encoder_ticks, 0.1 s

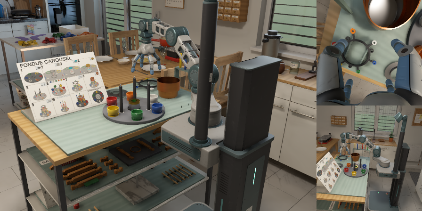R joints 42 -36 47 46 -4 87 -75, 684 -154 148, -1 0 -100, 29 96 0, 158, tips 0 -88 158, 88 0 157, 0 89 157, -88 0 157. Torso joints 588. Base. Camera -762 990 673, 70 -60 -39, -65 -76 1
2521,1640,2578,2577,2002,3041,1199,158,0,-88,158,88,0,157,0,89,157,-88,0,157,588,0,0,2048

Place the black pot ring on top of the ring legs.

2448,1759,2685,2467,2102,3038,1052,158,0,-88,158,89,0,157,0,89,157,-89,0,157,588,0,0,2048
